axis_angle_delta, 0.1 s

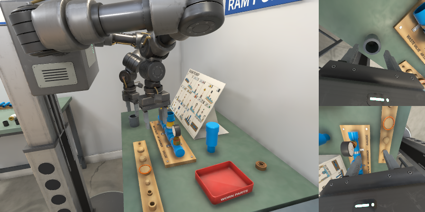R 351 -172 165, 1 1 -100, -98 -22 -1, 64. L 274 153 89, 0 1 -100, 47 -88 -1, 74. Base. Camera 252 -779 491, 17 91 -38, 98 -21 -6

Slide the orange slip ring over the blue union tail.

right position: -3.0 -3.5 -2.7; rotation: -0.06 0.02 -1.00 4.9
left position: 0.0 0.0 0.0
base: 0.0 0.0 0.0
